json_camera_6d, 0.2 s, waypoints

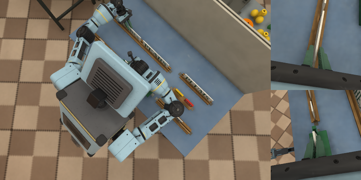R -52 -180 1108, -40 -27 88, 72 -69 12, 4. L -41 -481 1257, 42 57 71, -72 68 -12, 14. Base. Camera 2093, 0 -17 -99
{"right": {"position": [-0.052, -0.180, 1.108], "rotation": [-0.569, -0.678, -0.466, 0.718, -0.685, 0.119], "gripper": 0.004}, "left": {"position": [-0.041, -0.481, 1.257], "rotation": [0.551, 0.461, -0.695, -0.722, 0.681, -0.121], "gripper": 0.014}, "base": [0.000, 0.000, 0.000]}

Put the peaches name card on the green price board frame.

{"right": {"position": [-0.052, -0.178, 1.124], "rotation": [-0.574, -0.677, -0.461, 0.719, -0.686, 0.112], "gripper": 0.000}, "left": {"position": [-0.042, -0.480, 1.265], "rotation": [0.552, 0.466, -0.691, -0.726, 0.676, -0.125], "gripper": 0.000}, "base": [0.000, 0.000, 0.000]}
